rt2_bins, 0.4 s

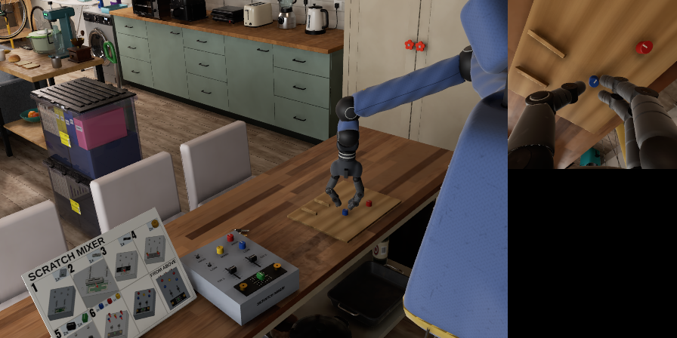R 710 -437 60, 1 1 -100, -84 -54 -1, 22, tips 0 -23 177, 15 22 178, -15 22 178. Base. Camera -264 1044 1087, 62 -64 -45, -74 -68 -5

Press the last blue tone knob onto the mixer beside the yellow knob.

0 129 128 122 128 128 107 218 128 128 128 128 128 128 128 128 128 128 128 128
